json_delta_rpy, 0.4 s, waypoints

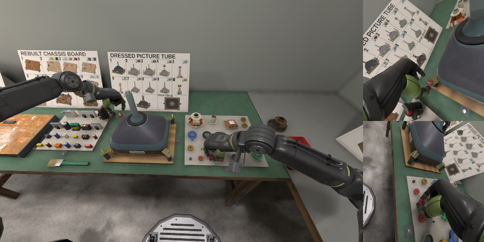R 372 -108 31, 1 0 -100, 60 80 0, 7, tips 15 29 125, 16 60 126, 6 43 70, -10 40 62, -21 40 56. L 566 317 88, 2 -1 -100, -77 64 -2, 19, tips 15 -23 124, 15 -71 126, 7 -44 74, -10 -40 66, -22 -40 59. Base. Head 2 47. Camera 101 3 524, 68 2 -73, 3 -100 0

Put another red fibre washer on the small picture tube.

{"right": {"position": {"x": 21.0, "y": 17.1, "z": 61.1}, "rotation": {"roll": -0.1, "pitch": 0.0, "yaw": 12.8}, "grip": 0.00, "thumb": {"thumb_x": 1.0, "thumb_y": 12.8, "thumb_z": -3.1}, "index": {"index_x": 1.6, "index_y": -11.1, "index_z": -4.0}, "middle": {"middle_x": 0.0, "middle_y": 0.1, "middle_z": -4.3}, "ring": {"ring_x": 0.1, "ring_y": 0.4, "ring_z": -4.3}, "little": {"little_x": -0.1, "little_y": 0.0, "little_z": -2.4}}, "left": {"position": {"x": 0.0, "y": 0.1, "z": 0.0}, "rotation": {"roll": 0.6, "pitch": 0.4, "yaw": 0.0}, "grip": 0.19, "thumb": {"thumb_x": 0.1, "thumb_y": 0.0, "thumb_z": 0.0}, "index": {"index_x": -0.6, "index_y": -0.2, "index_z": -0.1}, "middle": {"middle_x": -0.1, "middle_y": 0.3, "middle_z": -0.5}, "ring": {"ring_x": 0.0, "ring_y": 0.0, "ring_z": -0.1}, "little": {"little_x": 0.1, "little_y": 0.7, "little_z": -0.9}}, "base": {"forward": -0.2, "left": 0.1, "turn_left": 0.0}}
